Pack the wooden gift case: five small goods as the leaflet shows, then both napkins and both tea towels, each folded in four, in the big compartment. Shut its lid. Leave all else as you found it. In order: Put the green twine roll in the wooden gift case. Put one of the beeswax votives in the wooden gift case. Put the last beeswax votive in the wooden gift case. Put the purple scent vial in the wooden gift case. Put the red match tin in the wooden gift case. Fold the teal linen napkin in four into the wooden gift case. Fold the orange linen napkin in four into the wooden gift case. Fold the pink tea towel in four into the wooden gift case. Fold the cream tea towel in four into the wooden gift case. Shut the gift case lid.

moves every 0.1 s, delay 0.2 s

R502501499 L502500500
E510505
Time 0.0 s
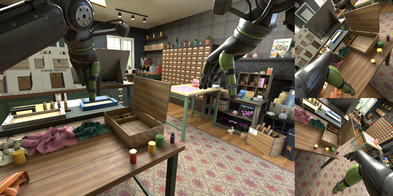C515 R552517342500600500478500598096t515488623i521606624m504606625r487607622l472604602e612516283 L464523352500600499523499403096t515512623i521394624m504394625r487393622l472396602e435514278 E487516

E535519
E568537
E599554
E617564
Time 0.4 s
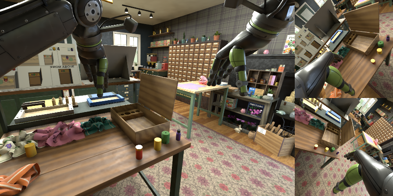C517 R561516338500600499486501599096t515488623i521606624m504606625r487607622l472604602e616515275 L473522355500600499515499401096t515512623i521394624m504394625r487393622l472396602e439513284 E491518

E617564
E599554
E565535
hold
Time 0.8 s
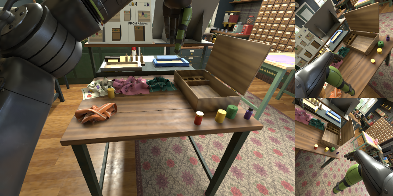C533 R605509302500600499532501595096t515488623i521606624m504606625r487607622l472604602e626509220 L536516357500600499469499405096t515512623i521394624m504394625r487393622l472396602e472507309 E518533

hold
hold
hold
hold
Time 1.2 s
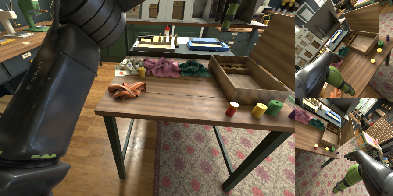C538 R616507285500600499547501588096t515488623i521606624m504606625r487607622l472604602e623507201 L556514351500600499454499411096t515512623i521394624m504394625r487393622l472396602e486505314 E528538

hold
L501499499
R501499498 L501497499
R501494498e492483510 L501493499e483496508
R500488499e493476509 L502488499e483490509
R500483499e493471509 L501482499e483484509
R501480498e492469510 L501478500e484482508
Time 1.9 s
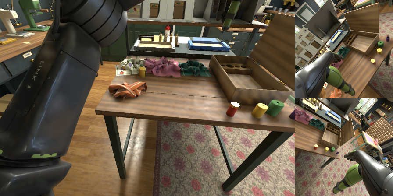C538 R616507285500600499548501588096t515488623i521606624m504606625r487607622l472604602e623506201 L557514350499600499453499412096t515512623i521394624m504394625r487393622l472396602e486504313 E528538

R502475498e491466511 L501474499e486479506
R501474498e490465512 L502473499e487479505
R501477498e491467511 L502476499e485481507
R501480498e492469510 L502479499e484482508
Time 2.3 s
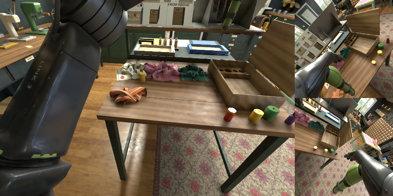C538 R616506285500600499548501588096t515488623i521606624m504606625r487607622l472604602e623506201 L557513350500600499453499412096t515512623i521394624m504394625r487393622l472396602e487504313 E528538

R501482499e492470510 L502480499e482482509
R501481499e492469510 L502479499e483482509
R501479498e492468510 L501478499e483482509
R501480498e492469510 L501480499e482482510
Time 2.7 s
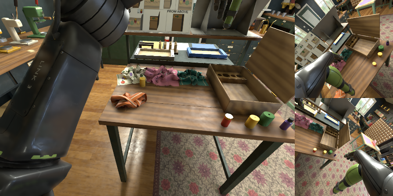C538 R616506285500600499548501588096t515488623i521606624m504606625r487607622l472604602e623506201 L557512350500600499453499412096t515512623i521394624m504394625r487393622l472396602e488504312 E528538

R501481498e492469510 L501480499e482482509
R501480498e491468511 L502478499e483482509
R501479498e491468511 L502478499e483482509
R501480498e492468511 L502479499e482482509
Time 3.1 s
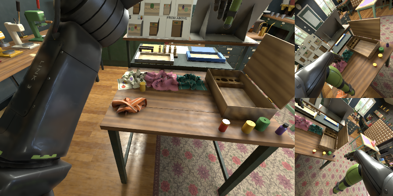C538 R617506284500600499548501588096t515488623i521606624m504606625r487607622l472604602e623506201 L557512350500600499453499412096t515512623i521394624m504394625r487393622l472396602e488504312 E528538

R501481498e492468510 L501480499e482482510
R501481498e492468510 L501480499e482482510
R501480498e492468511 L502479499e482482510
R501479498e491467511 L502477499e483481509
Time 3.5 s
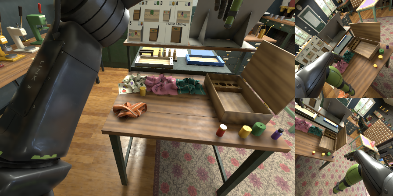C538 R617506284500600499548501588096t515488623i521606624m504606625r487607622l472604602e623506201 L557512350500600499453499412096t515512623i521394624m504394625r487393622l472396602e488504312 E528538

R501480498e492468511 L502479499e482482510
R501484498e493469510 L502483499e479484512
R501490499e493475510 L501489499e479489513
Re492482511 L501495499e480497511
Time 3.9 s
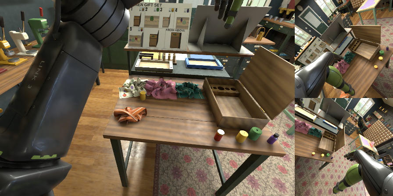C538 R617506284500600499548501588096t515488623i521606624m504606625r487607622l472604602e623506200 L557513350500600499453499412096t515512623i521394624m504394625r487393622l472396602e488504312 E528538

hold
hold
hold
hold
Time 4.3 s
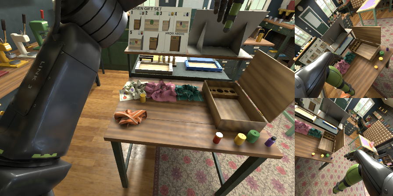C538 R617508284500600499548501588096t515488623i521606624m504606625r487607622l472604602e624507199 L557514350500600499453499412096t515512623i521394624m504394625r487393622l472396602e487505313 E528538

hold
B503499503
B511497509
B520495516
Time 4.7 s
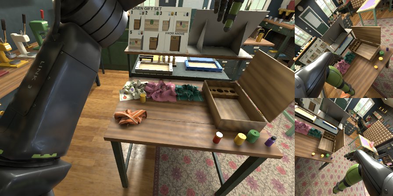C538 R617507284500600499548501588096t515488623i521606624m504606625r487607622l472604602e624507200 L557514350500600499453499412096t515512623i521394624m504394625r487393622l472396602e487504313 E528538

R505502502 B529494523
B537492529
B543490534
B548489538
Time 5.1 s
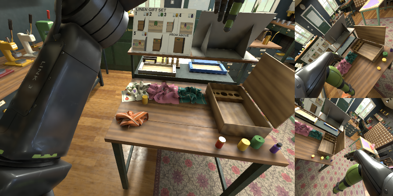C538 R617507284500600500548500588096t515488623i521606624m504606625r487607622l472604602e625507201 L558514350500600500453500412096t515512623i521394624m504394625r487393622l472396602e489505314 E528538

B552489542
B555489544
B556489544
B555489543
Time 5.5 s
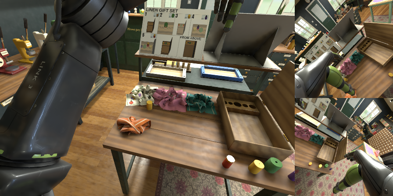C538 R617507284500600499548501588096t515488623i521606624m504606625r487607622l472604602e624507200 L557514350499600500453499412096t515512623i521394624m504394625r487393622l472396602e487505313 E528538

B552489542
B548489538
B543489533
B536490527
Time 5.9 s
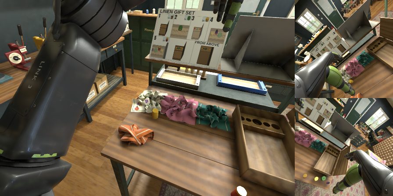C538 R617508284500600499548501588096t515488623i521606624m504606625r487607622l472604602e623507200 L557514350499600499453499412096t515512623i521394624m504394625r487393622l472396602e486505313 E528538

B528492521
B520494515
B511495509
hold
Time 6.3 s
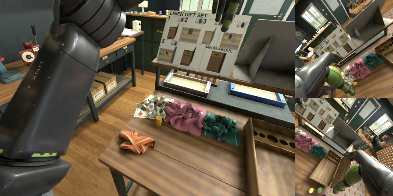C538 R616508285500600499548501588096t515488623i521606624m504606625r487607622l472604602e621506202 L556514351499600499453499412096t515512623i521394624m504394625r487393622l472396602e484505314 E528538

hold
hold
hold
hold
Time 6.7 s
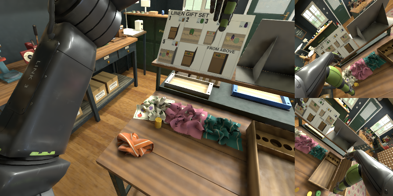C538 R614508285500600499548501588096t515488623i521606624m504606625r487607622l472604602e620506201 L554514350499600500453499412096t515512623i521394624m504394625r487393622l472396602e481505315 E528538

hold
hold
hold
hold
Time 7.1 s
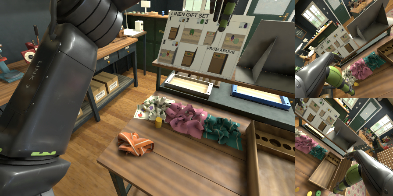C538 R614508285500600499548501588096t515488623i521606624m504606625r487607622l472604602e620506202 L555515351499600499453499412096t515512623i521394624m504394625r487393622l472396602e482505315 E528538

hold
E493502
E471506
E438512
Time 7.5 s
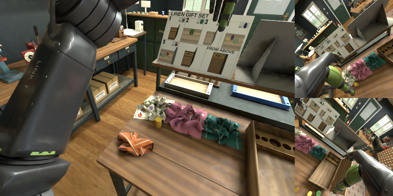C538 R614508285500600499548501588096t515488623i521606624m504606625r487607622l472604602e620506202 L554514351500600499453499412096t515512623i521394624m504394625r487393622l472396602e481505315 E528538

E404518
E379523
E366525
E369525
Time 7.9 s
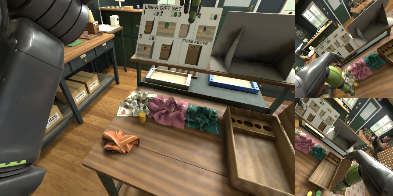C540 R600507307500600499529501596096t515488623i521606624m504606625r487607622l472604602e623505227 L528514359500600499473499404096t515512623i521394624m504394625r487393622l472396602e464504309 E516540

E387521
E418516
hold
hold
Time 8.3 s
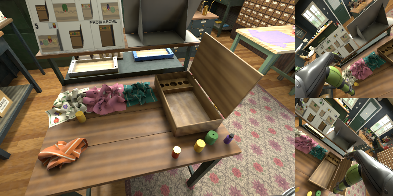C546 R545505347501600500474501597096t515488623i521606624m504606625r487607622l472604602e606503291 L456511354500600499527499404096t515512623i521394624m504394625r487393622l472396602e428502278 E484546

hold
hold
hold
hold
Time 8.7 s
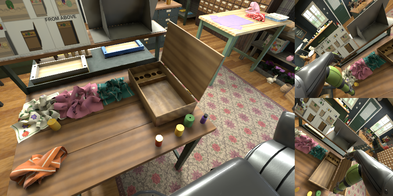C547 R525504353501600500459501591096t515488623i521606624m504606625r487607622l472604602e595503307 L437511345500600499542499409096t515512623i521394624m504394625r487393622l472396602e422502265 E475548

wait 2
Ri501500500r500495501
Rm501500500r500472499l501485506
Ri502500500m502500500r501440477l505454502
Rr502443452l507438477
Rr505469448l506455454
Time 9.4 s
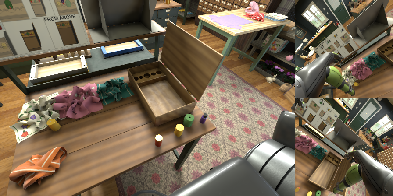C547 R525504353501600500459501591096t515488623i522605624m505606625r487586622l473594607e595503307 L437511345500600499542499409096t515512623i521394624m504394625r487393622l472396602e421502265 E475548

Rr502494470l504484459
Rr500499493l500499480
Rr500500498l501500497
Rr500500498l501500497
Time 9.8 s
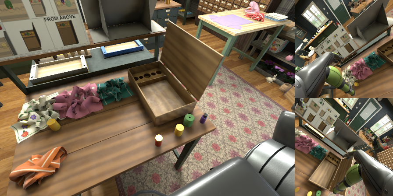C547 R525504353501600500459501591096t515488623i523606624m506606625r490540568l478539563e595503307 L437511345500600499542499409096t515512623i521394624m504394625r487393622l472396602e421502265 E475548

R500502499499500501500
R497504498498499503500l500500498
R493505496496498505500
R490506494494498507500 L502501500
R486507492493497510500l500501500
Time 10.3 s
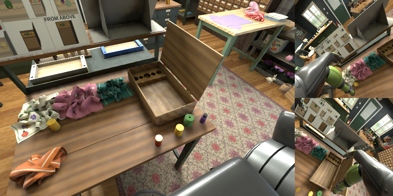C547 R524505353499600498458501591096t515488623i523606624m506606625r490540567l479539560e595503308 L437511345500600499542499409096t515512623i521394624m504394625r487393622l472396602e421502265 E475548

R483508489491497513500
R481507486488497515500
R479505483485497516500
R477504481482497518500
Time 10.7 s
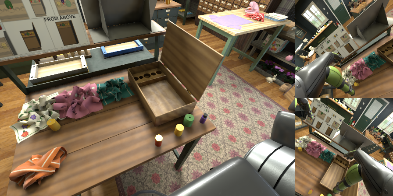C547 R517507349485598488454504589096t515488623i523606624m506606625r490540567l479539560e596506310 L437511345500600499542499409096t515512623i521394624m504394625r487393622l472396602e421502265 E475548

R476501478479497520500
R478496476476497521500
R480491475472498522500
R483485475468499522500
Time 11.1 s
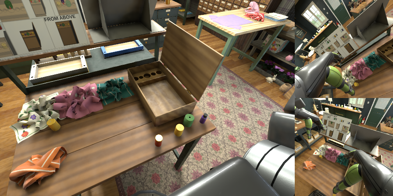C547 R505508340462585463448514584096t515488623i523606624m506606625r490540567l479539560e597511314 L437511345500600499542499409096t515512623i521394624m504394625r487393622l472396602e421502265 E475548

R487479476465499522500
R492473479461500522500
R498468484457500522500
R504464491454499521500
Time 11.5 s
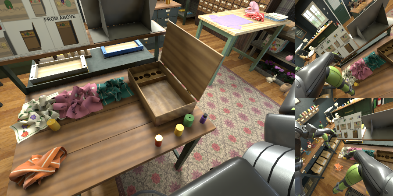C547 R496500328442544432439532573096t515488623i523606624m506606625r490540567l479539560e598519317 L437511345500600499542499409096t515512623i521394624m504394625r487393622l472396602e421502265 E475548

R509463499450498519500
R514463507447497516500
R518466516444495514500
R520471524443492512500
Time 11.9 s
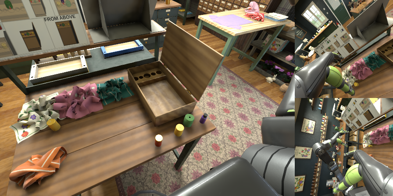C547 R496482324439475425426552543096t515488623i523606624m506606625r490540567l479539560e602527319 L437511345500600499542499409096t515512623i521394624m504394625r487393622l472396602e421502265 E475548

R521479531441489511500e499519506
R521487537439487509500e499521506
R521496543439484508500
R519506545440482508500
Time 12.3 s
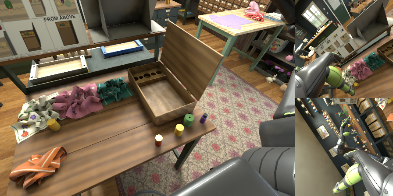C547 R503467335454417468415551488096t515488623i523606624m506606625r490540567l479539560e605536319 L437511345500600499542499409096t515512623i521394624m504394625r487393622l472396602e421502265 E475548

R516517546439481507500
R512526544439479507500e500517502
R509534539440478507500e500519502
R506542533441477507500e501515500
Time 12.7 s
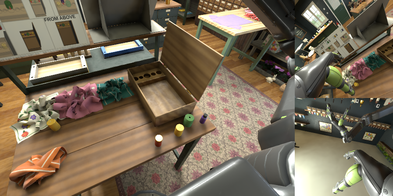C547 R511468357463416539422506438096t515488623i523606624m506606625r490540567l479539560e608545318 L437511345500600499542499409096t515512623i521394624m504394625r487393622l472396602e421502265 E475548

R504546527442477507500e501514499 Le494502498
R503549520443477507500e501515498
R503550513444479507500
R504552505445480506500
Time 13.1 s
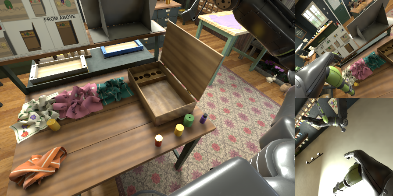C547 R512487373448468579447440440096t515488623i523606624m506606625r490540567l479539560e611551315 L437511345500600499542499409096t515512623i521394624m504394625r487393622l472396602e421502265 E475548

R507554498448483502500e506510493 Le493503497
R514552495455488495500e507508491 L502500499
R521549493464493489500e509501488
R528542491474497484500e511492486
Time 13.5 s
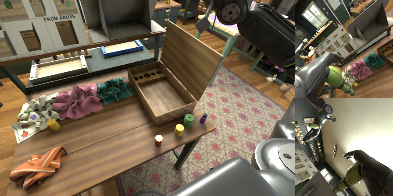C547 R511511374427524564463407493096t515488623i523606624m506606625r490540567l479539560e616555310 L437511345500600499542499409096t515512623i521394624m504394625r487393622l472396602e421502265 E475548

R530536488482498482500e509491486
R530532486486498481500
R529528483489498481500
R528525481490497482500
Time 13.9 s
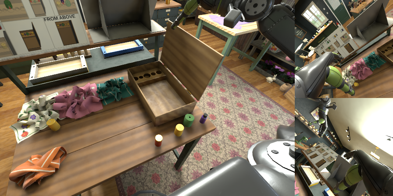C547 R519530369433562541444421527096t515488623i523606624m506606625r490540567l479539560e622553301 L437511345500600499542499409096t515512623i521394624m504394625r487393622l472396602e421502265 E475548

R526522479490496483500
R524519479491496485500e502495496
R522516479492496486500e500494497
R520514480493496487500e499494498
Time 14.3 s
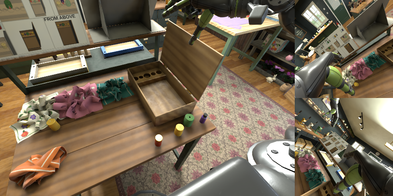C547 R531541361451583528425444536096t515488623i523606624m506606625r490540567l479539560e626547295 L437511345500600499542499409096t515512623i521394624m504394625r487393622l472396602e421502266 E475548

R518512481494496489500e499498500
R516510482494496491500e499499501
R515508484495497492500
R513506487496497494500
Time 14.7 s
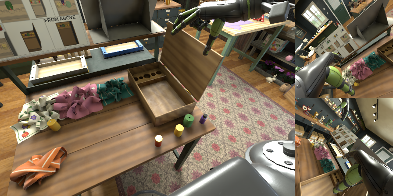C547 R539547353466593516415463536096t515488623i523606624m506606625r490540567l479539560e628543289 L436512345500600499542499409096t515512623i521394624m504394625r487393622l472396602e421503266 E475548

R510506490498498495500
R508505492498498497500
hold
hold
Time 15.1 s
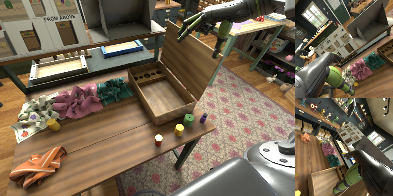C547 R543548348475596510410473535096t515488623i523606624m506606625r490540567l479539560e628541288 L436511345500600499542499409096t515512623i521394624m504394625r487393622l472396602e421502266 E475548

R504504497500500500500
hold
hold
hold
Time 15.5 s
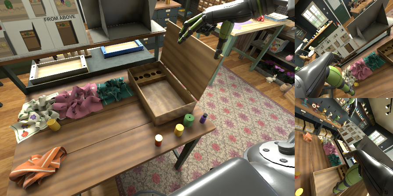C547 R543548347476597509410475535096t515488623i523606624m506606625r490540567l479539560e628540288 L436511345500600499542499409096t515512623i521394624m504394625r487393622l472396602e421502266 E475548

hold
R505504497
hold
hold
hold
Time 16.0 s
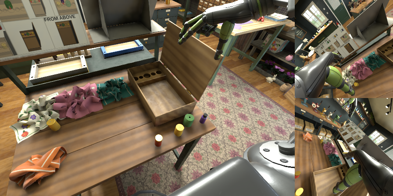C547 R544549347476597509410475535096t515488623i523606624m506606625r490540567l479539560e628540288 L436511345500600499542499409096t515512623i521394624m504394625r487393622l472396602e421502266 E475548

R505511498t500509501i500487501m500491500
R506519498t500512501i500485501m500488500
R507528497501499500500t500514501i500487500m500488500
R508535497t500512500i501496500m500488500
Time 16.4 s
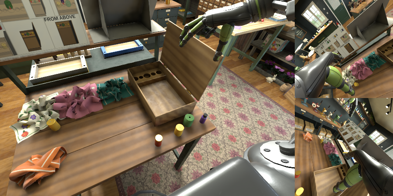C547 R544551347476597509410475535091t515493624i523597626m506601625r490540567l479539560e628539286 L436511345500600499542499409096t515512623i521394624m504394625r487393622l472396602e421502266 E475548

R509538497500498501500t500505500i501495500m500495500
R509538498t500505500i500496500m500495500
R508538498500499500500t500504500i500498500m500499500r500500499
R508538498500499500500t500513499i499496500m500494499r500500498l500500498
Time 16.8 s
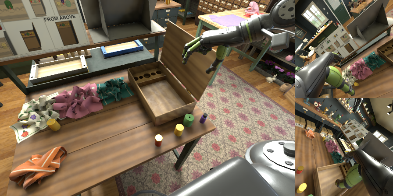C547 R547565346475596509409474532068t515506624i524587625m506589625r490540567l479539560e630536279 L436511345500600499542499409096t515512623i521394624m504394625r487393622l472396602e421502266 E475548

R509538498500498500500t500503500i500497500m500498500r500500499l501500500
R509538497t500497500i500499500
R509538497i500502500r500500501l500500501
R508538498500499500500
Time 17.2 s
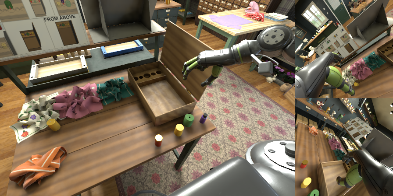C547 R549581345475596508408474531056t515513624i523584625m506585625r490540565l479539559e631536277 L437511345500600499542499409096t515512623i521394624m504394625r487393622l472396602e421502266 E475548

R508538498i500501500
R509539498501498500500
R509538498
R509538498500499500500
